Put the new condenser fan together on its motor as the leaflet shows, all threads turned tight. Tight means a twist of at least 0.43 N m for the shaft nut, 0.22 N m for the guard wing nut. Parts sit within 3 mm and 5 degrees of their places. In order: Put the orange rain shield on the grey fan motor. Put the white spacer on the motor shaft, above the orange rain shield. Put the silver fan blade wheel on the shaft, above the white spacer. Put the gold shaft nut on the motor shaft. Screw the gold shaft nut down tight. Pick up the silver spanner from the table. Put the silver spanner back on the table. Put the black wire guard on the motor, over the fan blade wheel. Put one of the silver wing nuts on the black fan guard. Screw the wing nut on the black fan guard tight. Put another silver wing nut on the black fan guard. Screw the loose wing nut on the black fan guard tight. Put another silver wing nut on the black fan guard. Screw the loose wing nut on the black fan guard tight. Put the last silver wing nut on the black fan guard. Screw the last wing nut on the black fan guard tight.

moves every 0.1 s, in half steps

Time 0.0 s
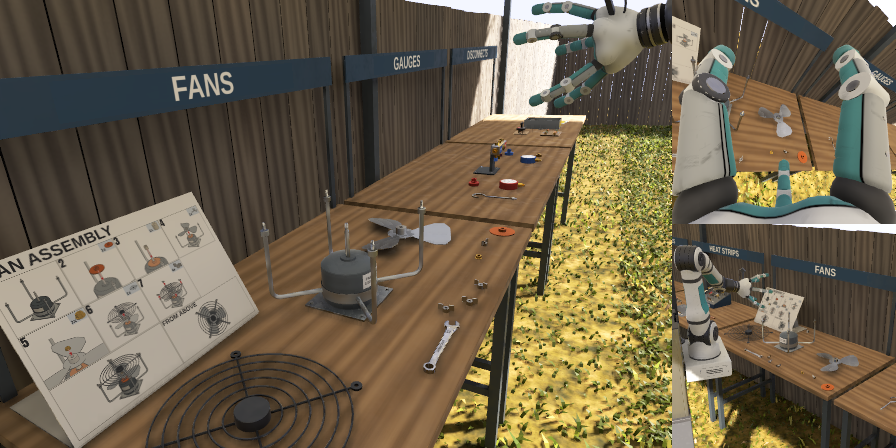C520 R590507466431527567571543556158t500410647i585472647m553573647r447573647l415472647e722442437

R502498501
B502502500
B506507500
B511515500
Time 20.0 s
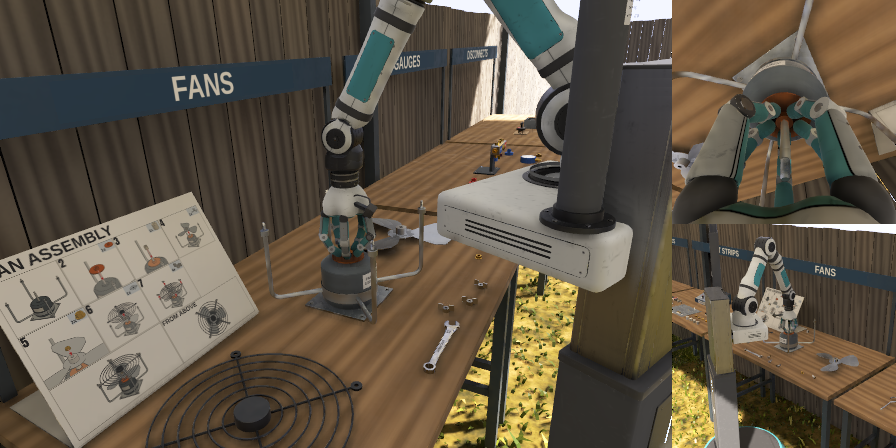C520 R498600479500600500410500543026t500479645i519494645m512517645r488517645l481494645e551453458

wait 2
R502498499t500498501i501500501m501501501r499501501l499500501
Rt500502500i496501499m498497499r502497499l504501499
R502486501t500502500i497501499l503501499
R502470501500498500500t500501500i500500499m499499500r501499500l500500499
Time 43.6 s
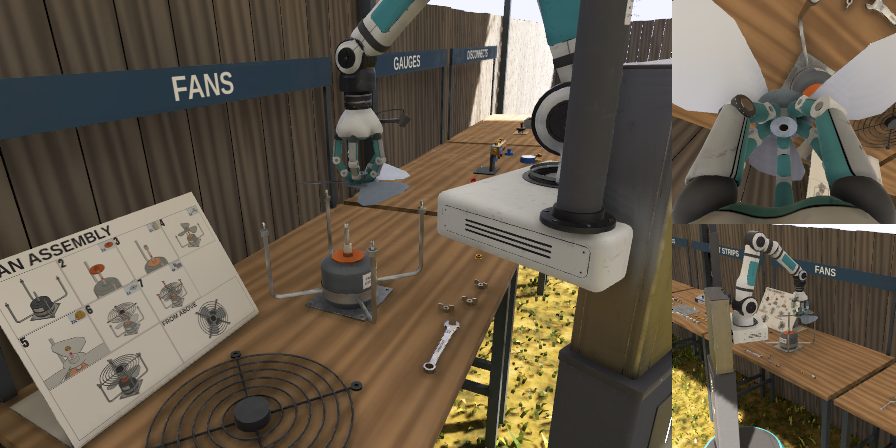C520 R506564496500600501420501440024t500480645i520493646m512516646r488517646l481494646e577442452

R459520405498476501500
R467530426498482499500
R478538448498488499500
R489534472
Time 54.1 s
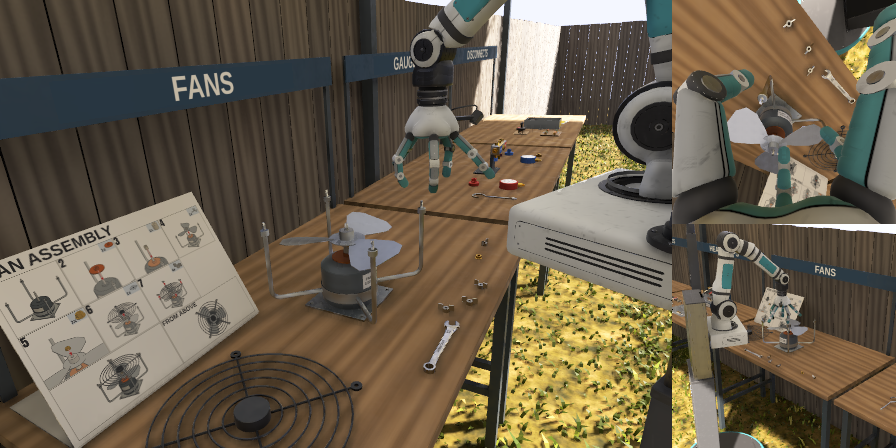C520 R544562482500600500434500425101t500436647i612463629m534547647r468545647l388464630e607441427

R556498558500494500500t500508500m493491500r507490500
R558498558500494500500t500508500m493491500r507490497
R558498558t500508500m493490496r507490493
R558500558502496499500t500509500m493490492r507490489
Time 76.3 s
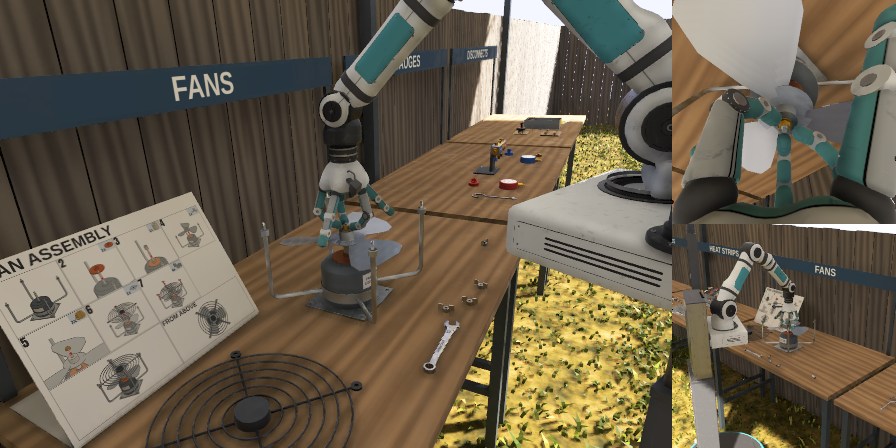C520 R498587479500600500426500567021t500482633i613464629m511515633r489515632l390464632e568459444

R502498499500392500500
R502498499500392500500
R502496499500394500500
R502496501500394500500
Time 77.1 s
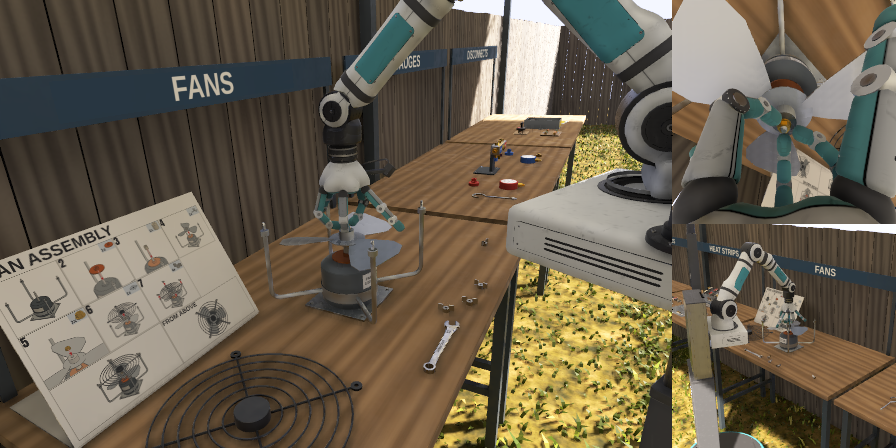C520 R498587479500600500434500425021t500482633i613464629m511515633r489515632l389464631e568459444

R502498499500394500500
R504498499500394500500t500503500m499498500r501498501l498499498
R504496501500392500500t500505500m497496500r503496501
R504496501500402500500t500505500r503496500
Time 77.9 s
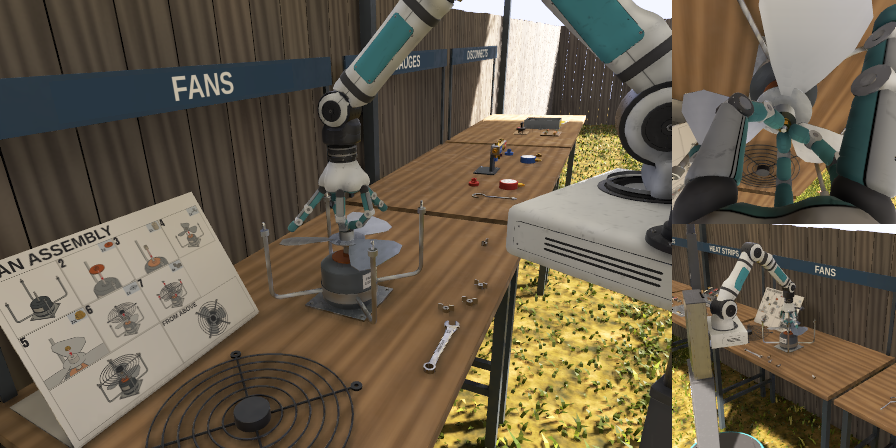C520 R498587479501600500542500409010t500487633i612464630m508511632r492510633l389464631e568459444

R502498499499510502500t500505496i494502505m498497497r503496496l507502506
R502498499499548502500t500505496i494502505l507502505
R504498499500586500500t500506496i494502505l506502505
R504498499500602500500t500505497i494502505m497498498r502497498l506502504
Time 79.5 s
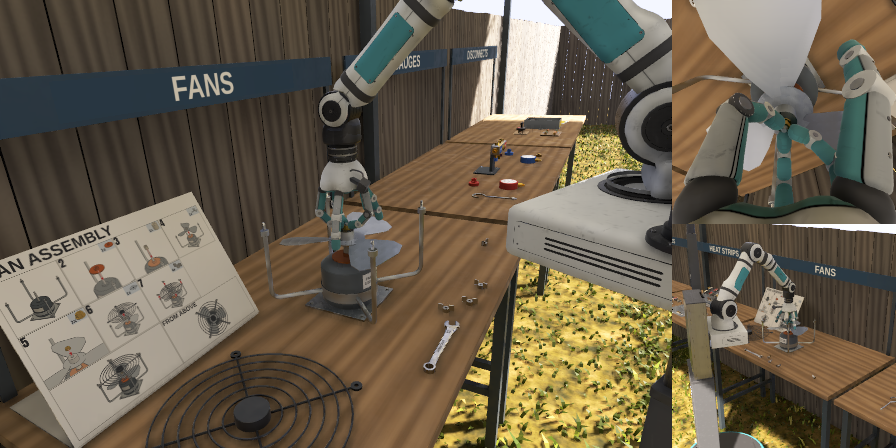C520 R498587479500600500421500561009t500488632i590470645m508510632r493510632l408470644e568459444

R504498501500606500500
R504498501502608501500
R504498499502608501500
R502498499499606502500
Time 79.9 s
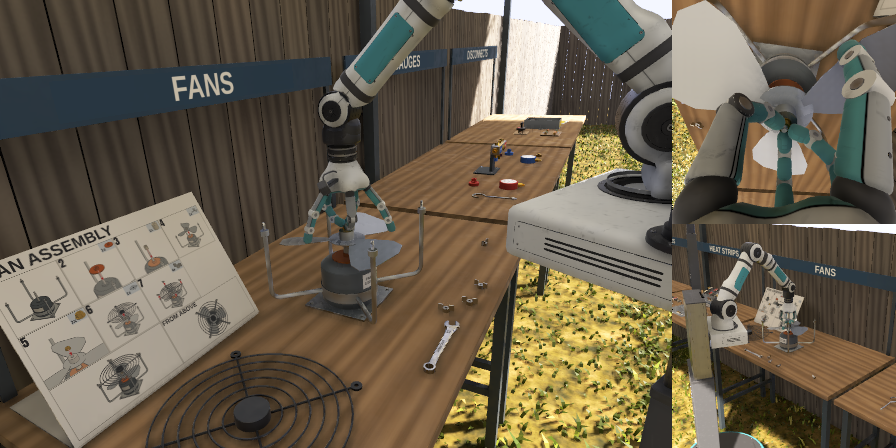C520 R498587479500600500488500599009t500488632i590470645m508510632r493511632l410470645e568459444

R502498501499606502500
R504498501500606500500
R504498501500606500500
R504498501500606500500
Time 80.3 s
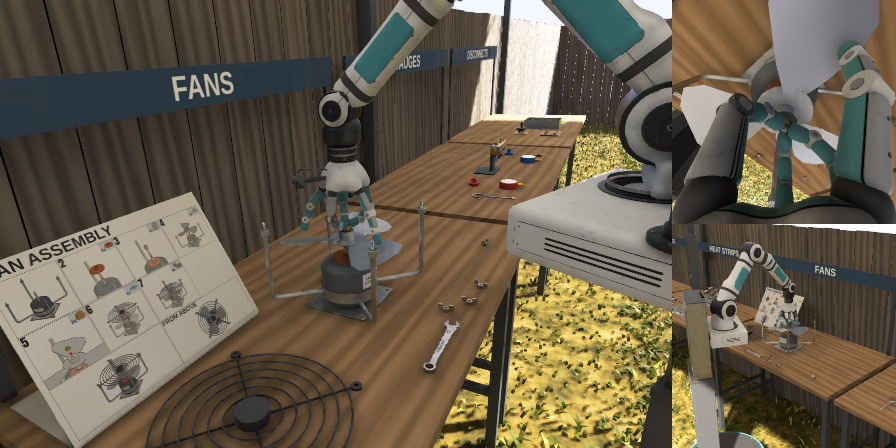C520 R497587479500600500561500579009t500488632i590470645m508510632r493510632l410470645e568459444

R504498499500606500500
R504498499500606500500
R504498499500606500500m496497497r501495497l501501500
R504498499500604500500m496498498r501496498
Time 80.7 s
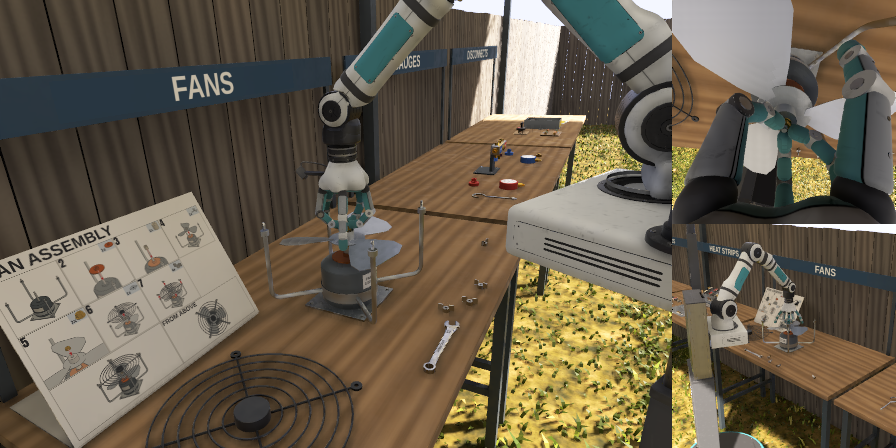C520 R497587479500600500599500513009t500488632i590470645m508510632r493510632l410470645e568459444

R504498499500578500500t500502498m498499499r501498499
R504498499500542500500t500499500m501500500r500501500l499499500
R504498499500516500500
Rt500499500m501501500
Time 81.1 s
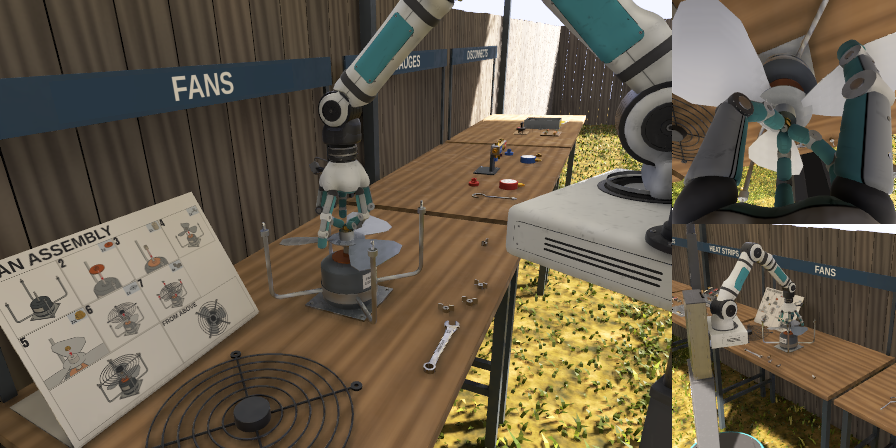C520 R498587479500600500597500475010t500487632i589470645m508510632r493511632l410470645e568459444

Rt500499500m501502500r499502500
R502498499500500500500t500497500m502503500r498503500
Rt500495500m502503500r497504500
Rr498503500
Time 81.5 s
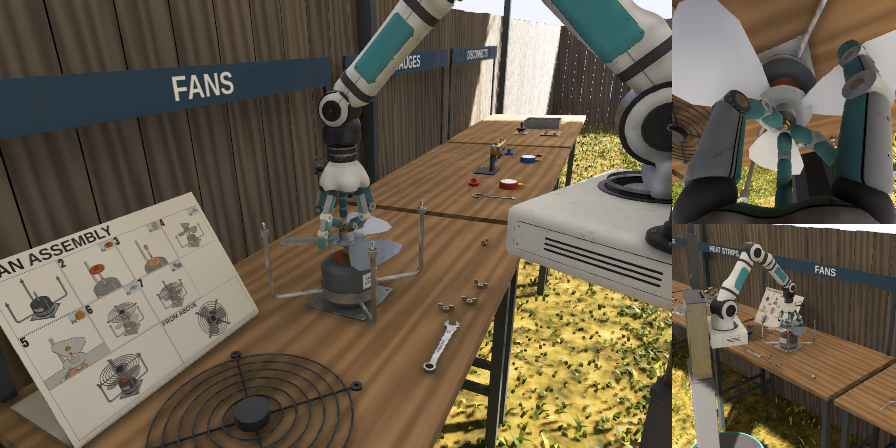C520 R498587479500600500597500475017t500483632i589470645m510513632r491514632l410470645e568459444

R502498501502498501500i510497495l490497494
R502498501500464500500i516495491m501502501r499501501l484495490
R502498499500422500500i514496492l484495489
R504498499500398500500i513496491l488497491
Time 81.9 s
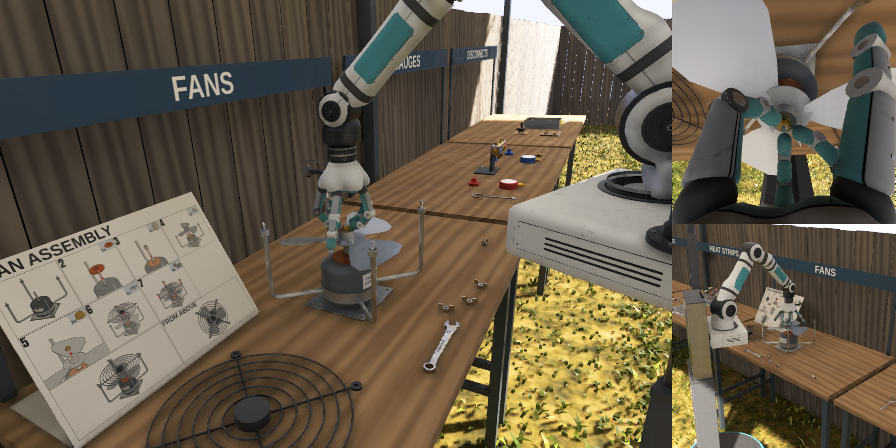C520 R498587479500600500599499512021t500481632i604466637m511515632r490515632l395466636e568459444

R504498499500394500500i509497492r499500500l492498493
R502498501499394502500i507498494l494498495
R502498501499392502500i504499496
R504498499500392500500l498499498
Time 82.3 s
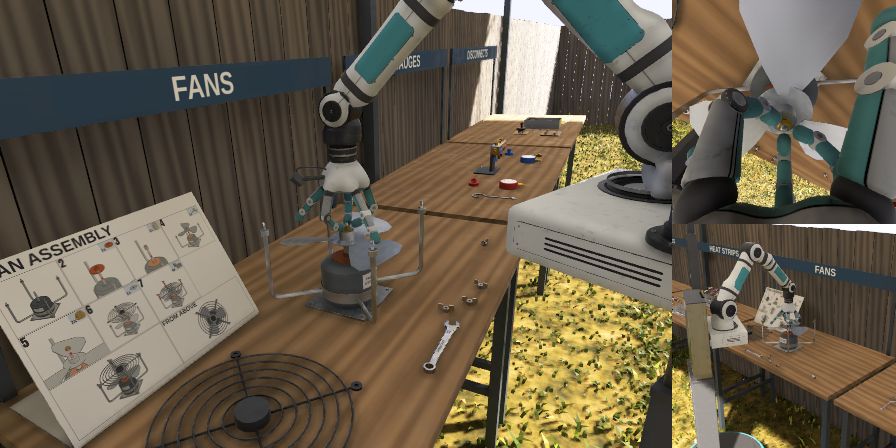C520 R498587479500600500562500579021t500481632i611464630m511515632r489515632l388463630e568459444

R504498499500392500500
R502498499500392500500i501500499
R502498501500394500500
R502498501500394500500
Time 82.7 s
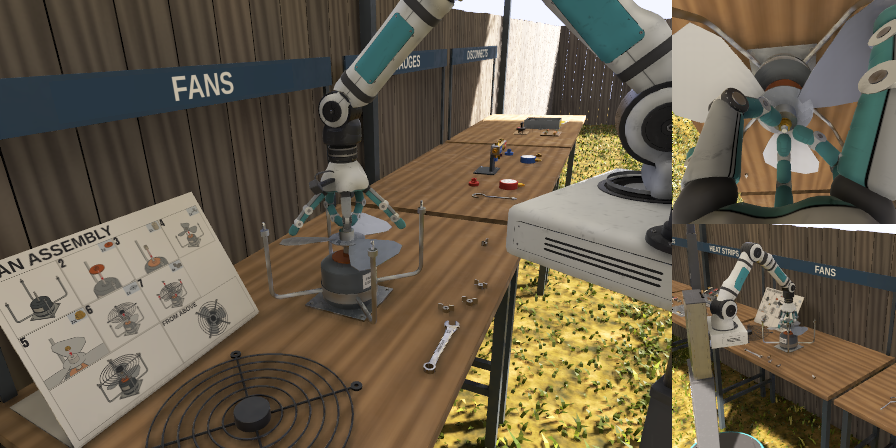C520 R498587479500600500488500599021t500481632i612464629m511515632r489515632l388463629e568459444

R502498501500392500500
R502498499500392500500
R502498499500392500500
R504496499500392500500
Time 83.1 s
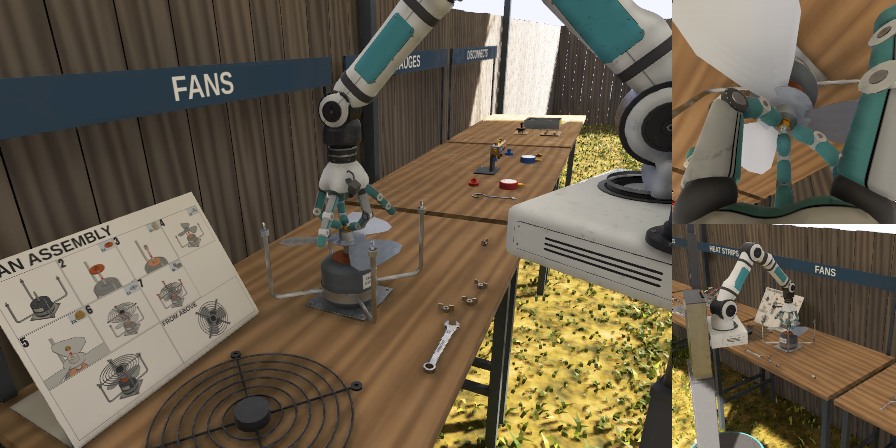C520 R497587479500600500420500561021t500481632i612464629m511515632r489515632l388463629e568459444

R504496499500394500500
R502498499500394500500
R502498501500392500500
R502498501500392500500
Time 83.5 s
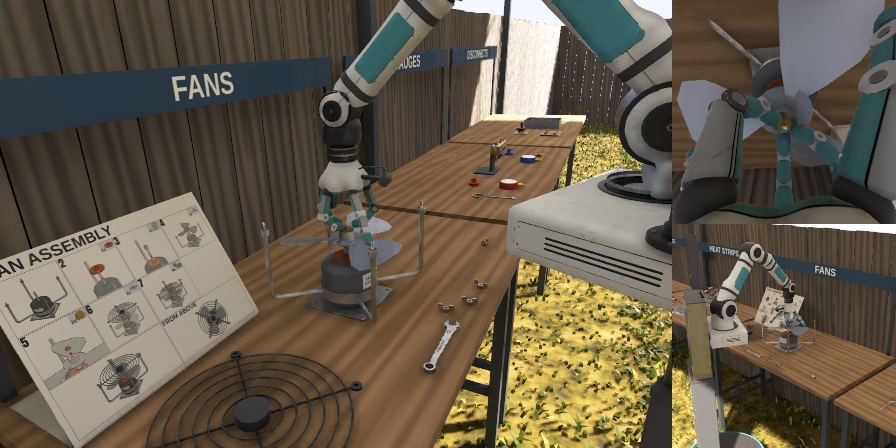C520 R498587479500600500401500486021t500481632i612464629m511515632r489515632l388463629e568459444

R504498499500394500500
R502498499500394500500
R502498499500392500500
R502498499500392500500
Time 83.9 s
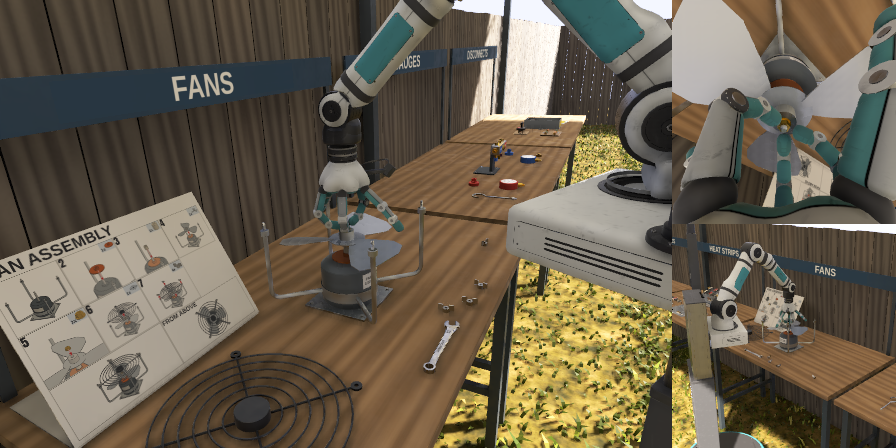C520 R498587479500600500440500420021t500481632i612464629m511515632r489515632l388463629e568459444

R504498499500392500500
R504498501500392500500
R502498501500392500500t500503500m498497500r502497500
R502498499500394500500t500504500m497496500r503496500
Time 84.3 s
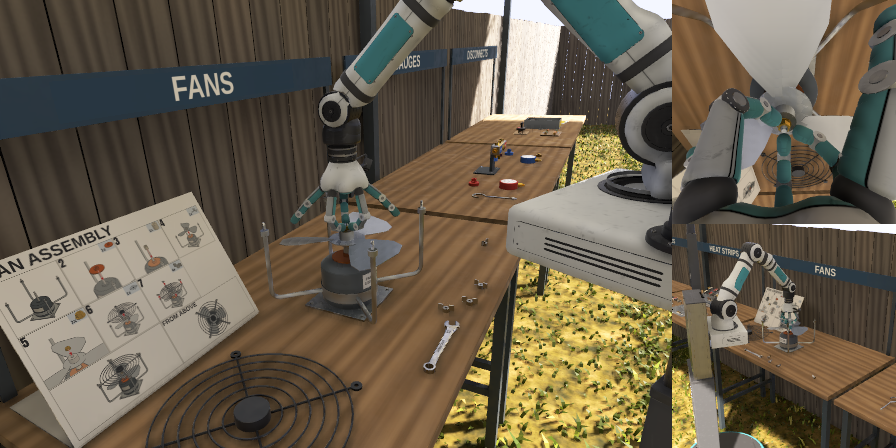C520 R497587479500600500515500401019t500483632i612464629m511514633r490514633l388463629e568459444

R502498499500416500500t500504500
R504498499499458502500t500504500m497496500r503496500
Rt500501499m499499499r501499499
Rt500503498i498500502m498498498r502497498l503501503
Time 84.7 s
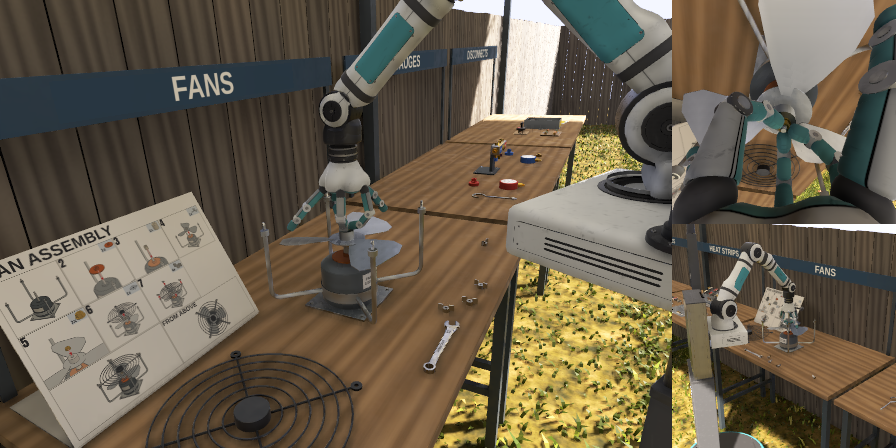C520 R498587479500600500542500409011t500486632i612464629m508511632r492511632l388463629e568459444

Rt500505496i495501504m497496496r503496496l505502505
R502498501500524500500t500504497i494502505m498497497l506502505
R502498499500564500500t500502499i494502505m499499499r501499499l506502505
R502498499500594500500i495502504l506502505
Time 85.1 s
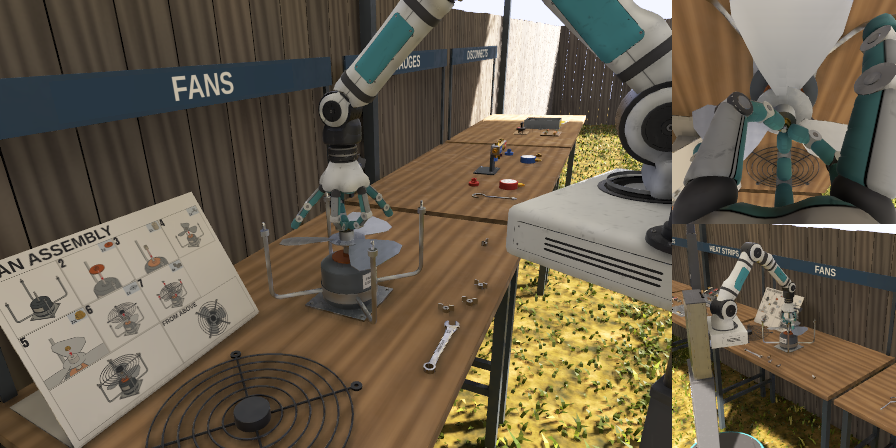C520 R497587479500600500513500401009t500487631i606465634m508510631r493510631l394466635e568459444

R504498499500606500500t500503499i495502504m498499499r501498499l506502505
R504498499500606500500t500503498i494502504m498498499r501497498l506502504
R504498499500606500500t500504498i494502504m497497498r502496498l503501502
R502500501500606500500t500504497i494502504r502495497l503501502
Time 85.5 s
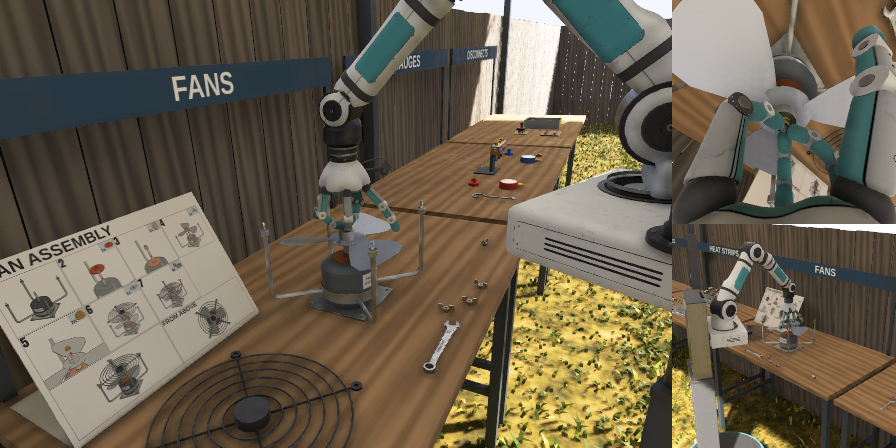C520 R498587479500600500439500421009t500487632i600468639m507509631r493511632l400467639e568458444

R502500501500606500500t500505496i495502503m497496497r503495496l505502503
R502500501500606500500i494502503r503494496
R504500501500606500500i494502503
R504498501500606500500l504501502
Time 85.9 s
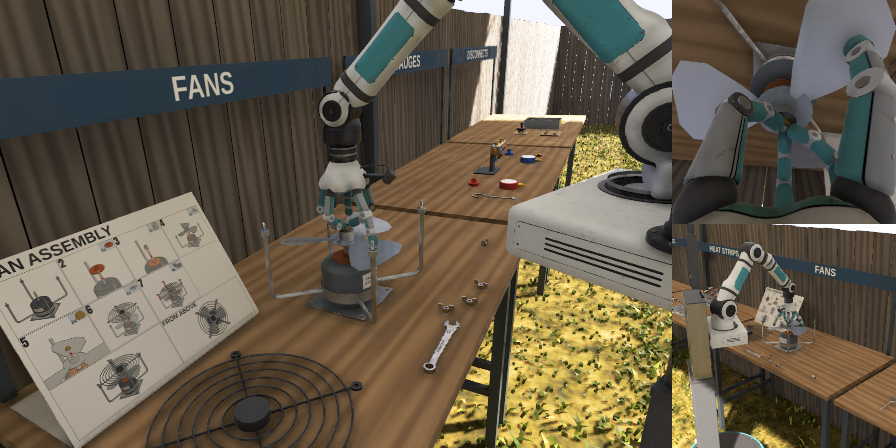C520 R497587479500600500401500486009t500487632i594470642m507509631r493511632l405469642e568459444

R504498499500606500500i497501502l505501502
R504498499500606500500i497501502m496496496
R504498499500606500500i497501502l504501502
R504498499500606500500
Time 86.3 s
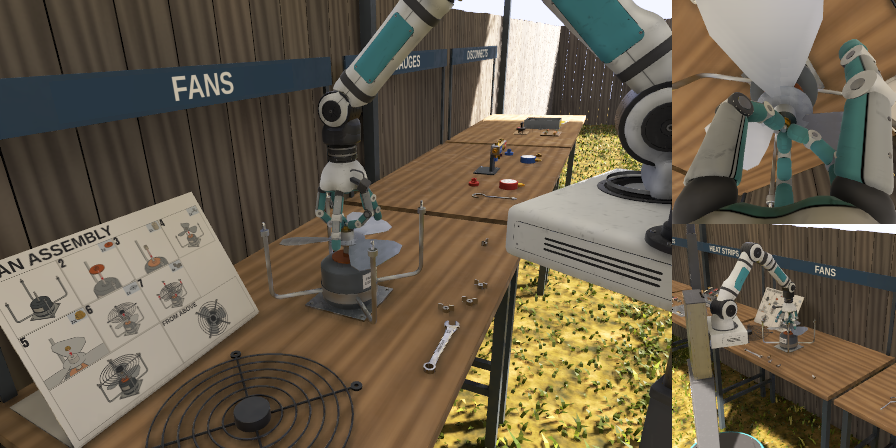C520 R497587479500600500420500560009t500487632i590471644m507509631r493511632l410470644e568459444

R504498499500606500500
R504498499500608500500
R504498499500608500500
R504498499499606502500
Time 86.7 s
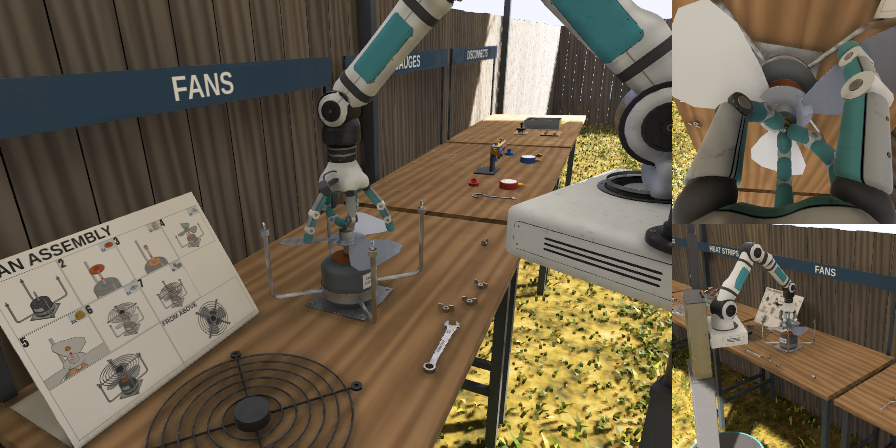C520 R497587479500600500486500599009t500487632i589471645m507509631r493511632l411471645e568459444

R504498499499606502500
R504498499500606500500
R504498499500606500500
R504498499500606500500
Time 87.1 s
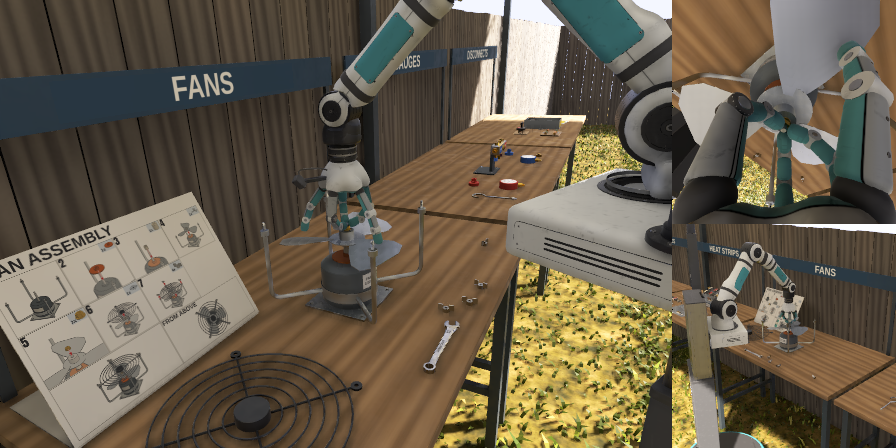C520 R497587479500600500551500586009t500487632i589471645m508509631r493511632l411471645e568459444

R504498499500606500500
R502498499500606500500
R502498499500606500500
R502498499500606500500
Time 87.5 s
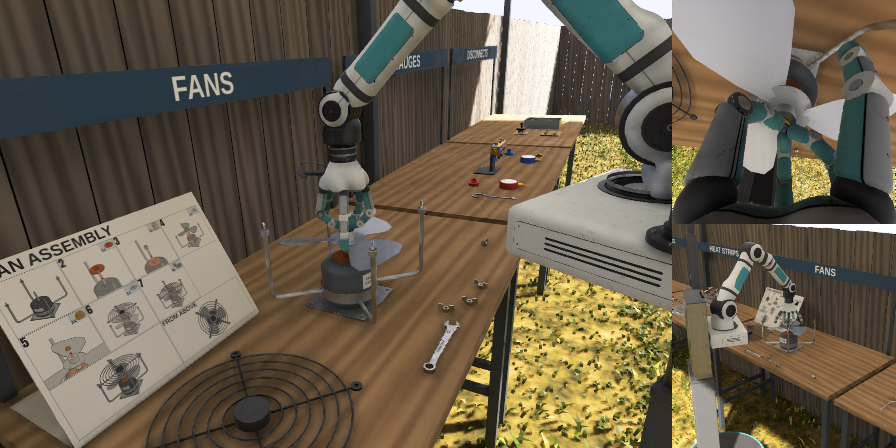C520 R498587479500600500599500516009t500487632i589471645m507509631r493510632l411471645e568459444

R502498499500596500500t500503498m497497497r501496498
R502498499500564500500t500501499m499499499r500499499
R502498499500532500500t500499500m500501500r500501500
Rm501501500r499501500
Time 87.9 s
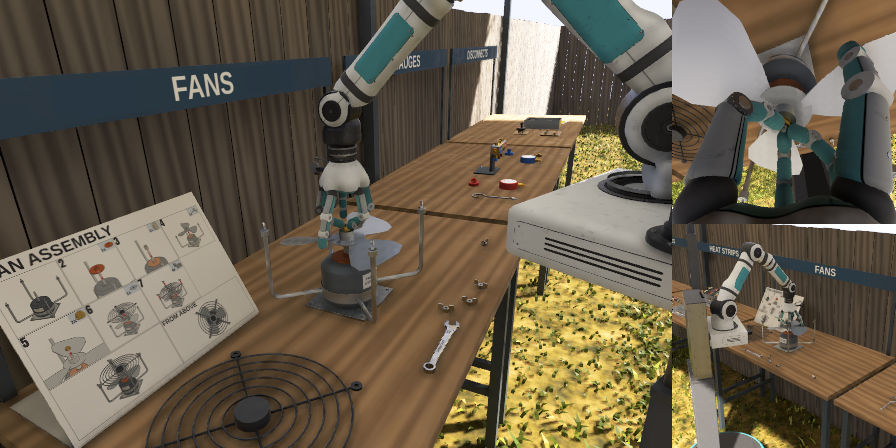C520 R498587479500600499597500475010t500487631i589471645m508510632r493511632l411471645e568459444

Rt500498500
Rt500497500i507498497m502503500r498503500l493498497
Rt500496501i515495491m503505501r497504501l487496492
Ri518494489r497503500l483495489
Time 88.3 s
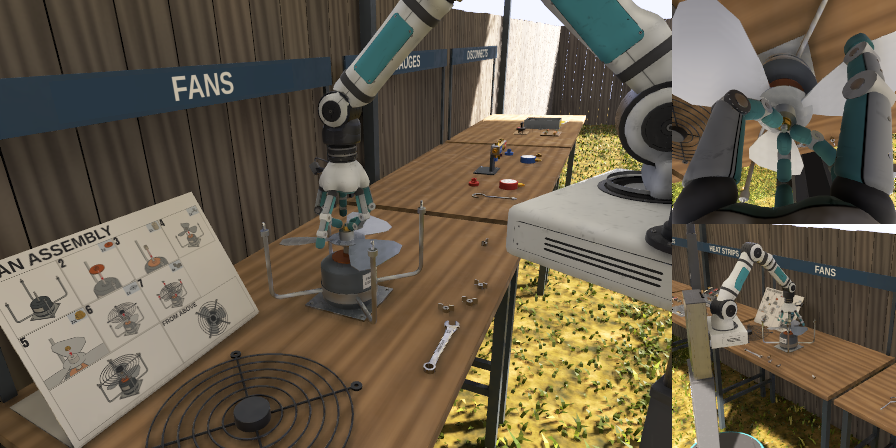C520 R497587479500600500597500475017t500483632i598468640m510513632r491514633l402468641e568459444

R504498499502488501500t500498501i515495489r498502500l485495489
R504498499502448501500i510496492r499501500l489496491
R502498499500410500500t500499500i506498495l493498494
R502498501500396500500
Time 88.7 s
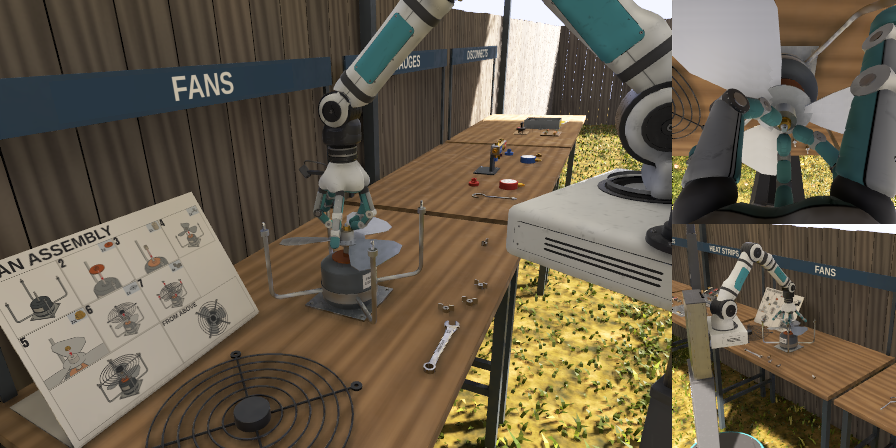C520 R498587479500600500598500520021t500482633i612464630m511515633r489515632l389464631e568459444

R502498501500394500500
R504496499500392500500i501500499
R502496499498392499500
R502498501498392499500
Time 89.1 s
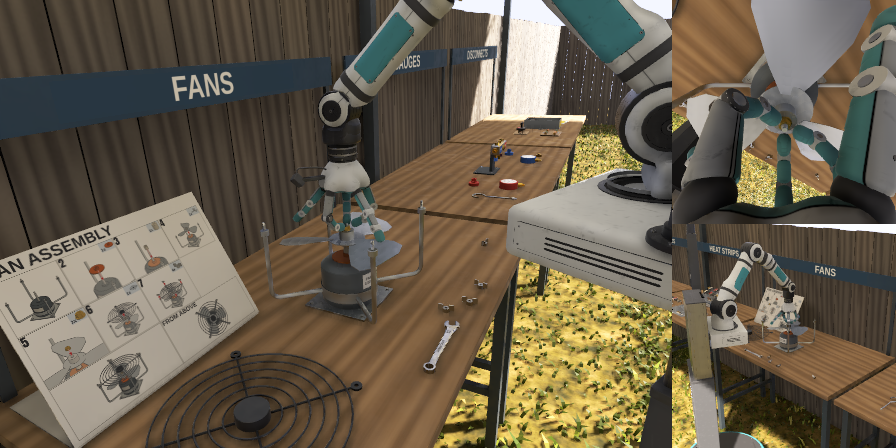C520 R498587479501600500555500583021t500481633i612464630m511515633r489515632l388464630e568459444

R502500501500392500500
R504498499499394502500i502499498
R504496499499394502500
R504498501500392500500
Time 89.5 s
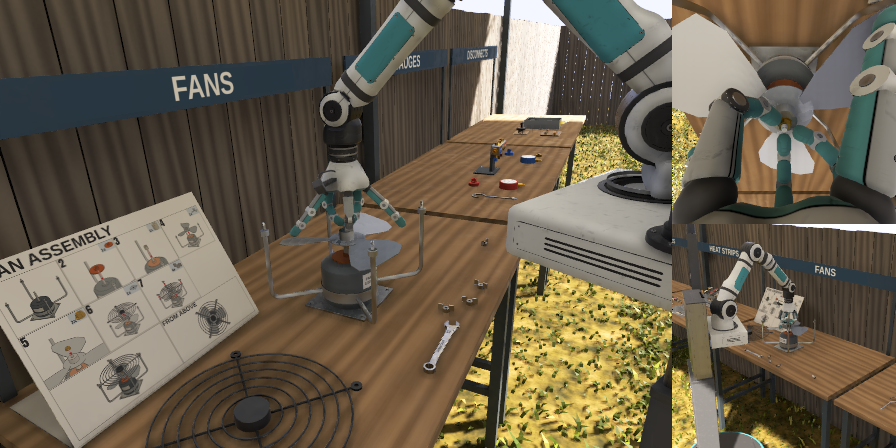C520 R498587479500600500480500598021t500481633i613464629m511515633r489515632l388464630e568458444

R502498499500392500500i501500499
R502498499500392500500
R502498499500392500500
R502498499500394500500
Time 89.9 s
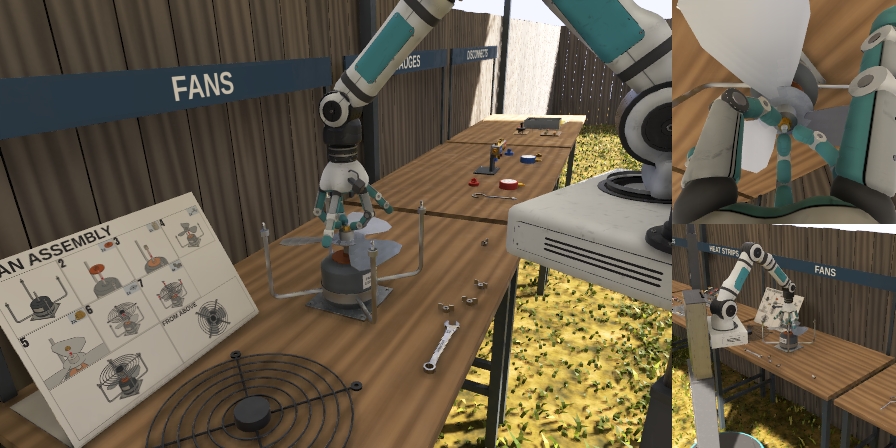C520 R498587479500600500416500554021t500481633i612464630m511515633r489515632l388464630e568459444

R502498501500394500500
R502498501500392500500i502499498
R504498499500392500500
R504498499500392500500
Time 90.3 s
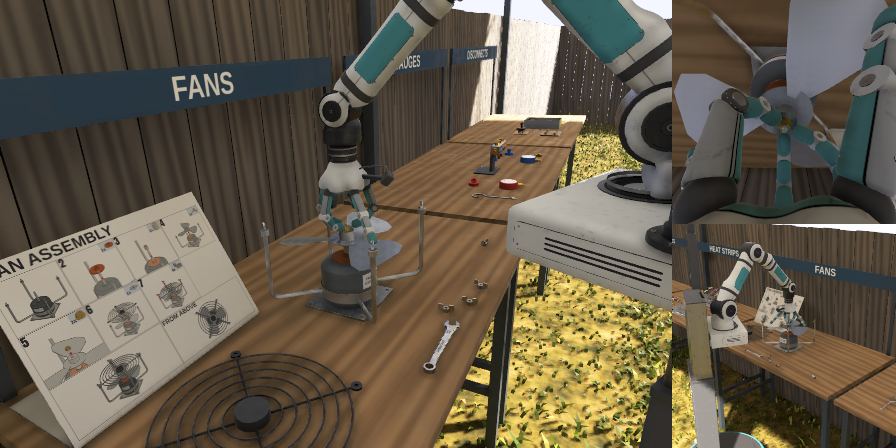C520 R498587479500600500401500488021t500481633i612464630m511515633r489515632l388464630e568459444

R502498499500392500500i500500499
R502498501500394500500
R502498499500394500500
R504498499500392500500i503499497
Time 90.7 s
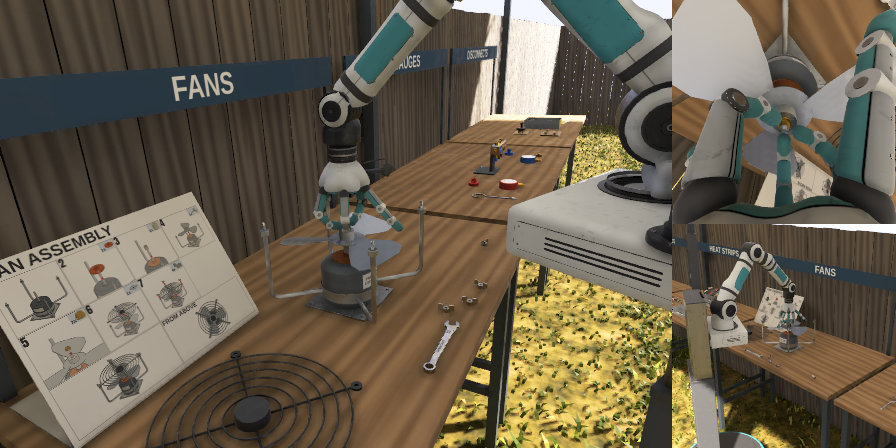C520 R498587479500600500446500416021t500481633i609465633m511515633r489515632l388464630e568459444

R502498499500392500500i504499496
R502496501499392502500t500502500i504499496m499499500r501499500
R502498499499392502500t500505500i503499497m497496500r503496500
R504498499500398500500
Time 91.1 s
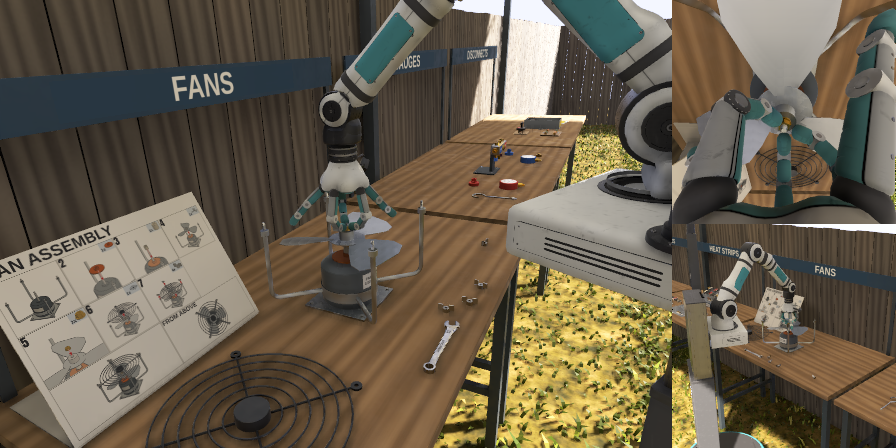C520 R498587479500600500522500403016t500484633i610465632m510513633r491513633l388464630e568459444

R504498499500434500500t500505500m497496500r503496500
R502498501500474500500t500501499m499499499r501499499
Rt500503498i501500499m498498498r502498498l503501502
Ri499500501l505501504
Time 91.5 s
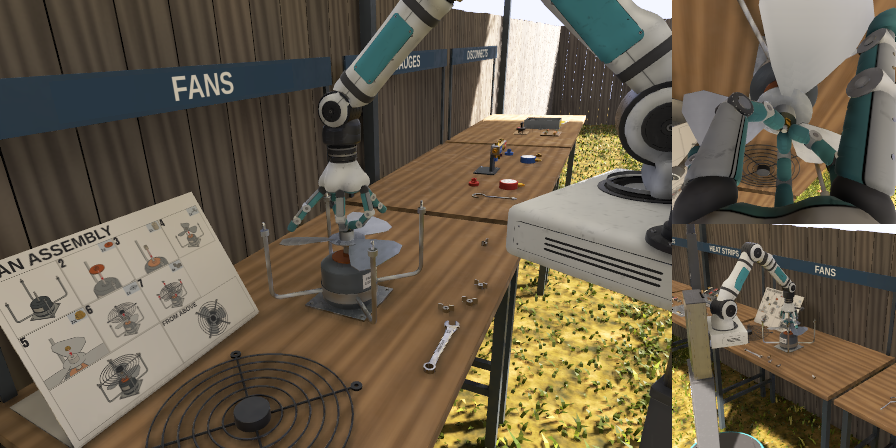C520 R497587479500600500542500409010t500487632i610465632m508510632r493511632l390464631e568459444

R504496499500506500500t500503498i498500502r501498498l505501504
R504498499500540500500i498500501m499498499r501498499
R504498499500580500500i498501502l504501503
R502498499500600500500t500503498i496501503l505502504
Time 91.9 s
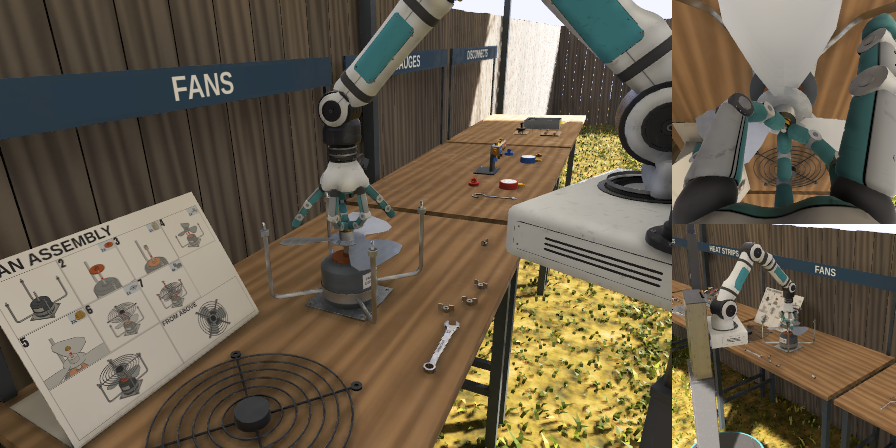C520 R498587479500600500504500400009t500488632i607465634m508510632r493511632l394465635e568459444

R502498499500604500500i494502505m497498498r502497498l506502504
R502498501500606500500t500504497r502496497l506502504
R502498501502606501500i495502504m496497497r503496497l506502504
R502498501502606501500t500505497i498501501r503495497l505502504
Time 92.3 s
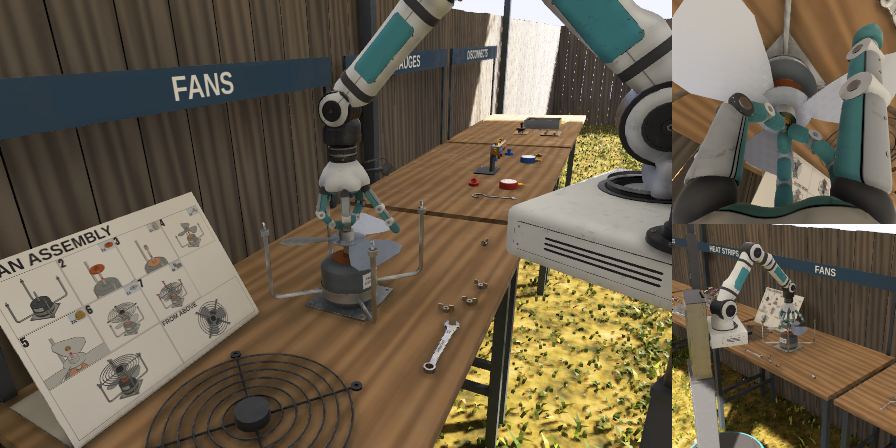C520 R498587479500600500433500425009t500488631i601467639m508510632r493511632l401468639e568459444

R502498499500606500500i499501501m495496496r503495496l505502503
R504498501500606500500l506502504
R504498501500606500500i501500499l507502504
R504498499500606500500l506502503
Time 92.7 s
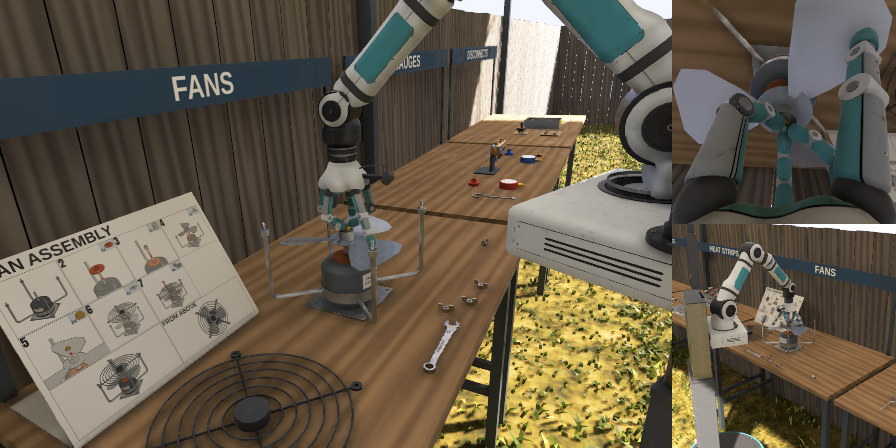C520 R497587479500600500400500494009t500488632i599468640m508510632r493511632l408470644e568459444

R504498501500608500500
R504498501500606500500i497500502
R504498499500606500500i495501503r503495496
R504498499500606500500
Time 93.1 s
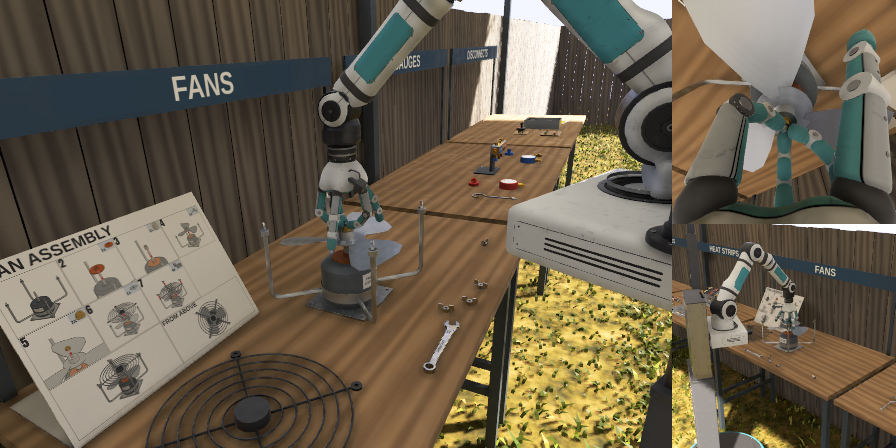C520 R497587479500600500425500566009t500488632i597469642m508510632r493511632l411471645e568459444

R504498499500606500500t500504497i499500500
R504498499502606501500i499500500
R504498499502606501500i499501501
R504498499500606500500i497501502
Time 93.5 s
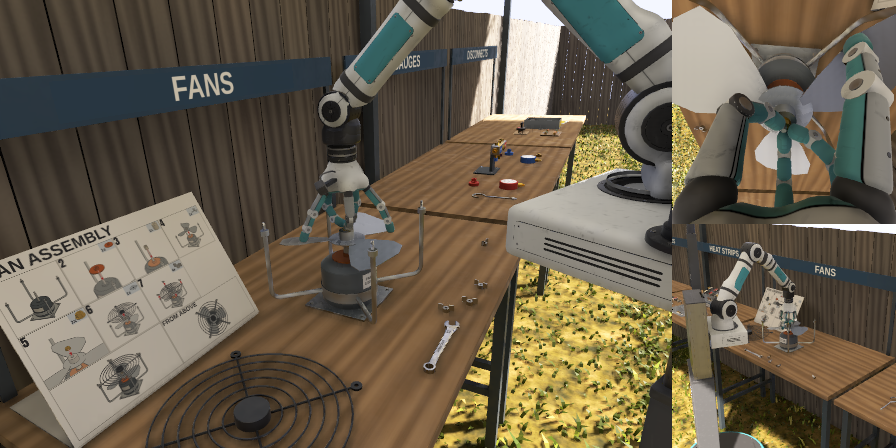C520 R497587479500600500493500600009t500488632i595469643m508510632r493511632l411471645e568459444

R504498499499606502500
R504498499500606500500i499500500
R504498499500606500500
R504498499500606500500
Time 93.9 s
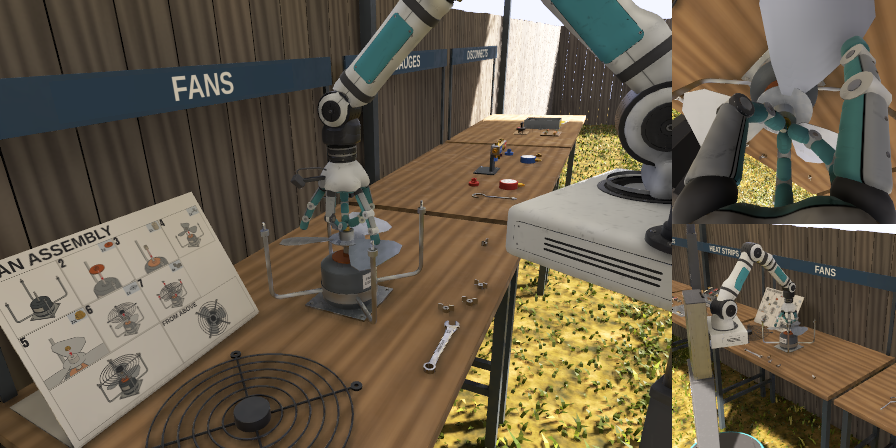C520 R497587479500600500565500576009t500488632i593470644m508510632r493511632l411471645e568459444

R504498499500606500500i498501501m495497495r503496496
R504498499500606500500
R502498499502606501500
R504498499502606501500r502497498
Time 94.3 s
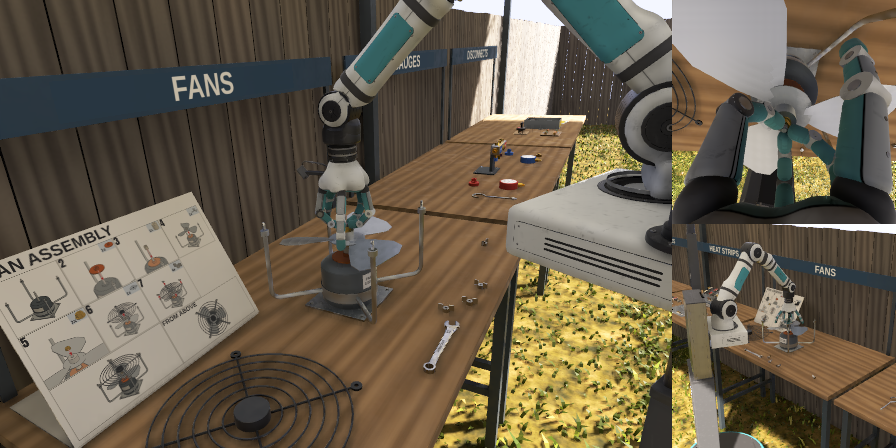C520 R497587479500600500600500508009t500488632i591470644m508510631r493511631l411471645e568459444

R504498499500584500500t500502498m498498498r501498499
R504498501500550500500t500499500i501500500m500500501r499500500
R502498499500522500500m501501501
Rt500499500r499501500
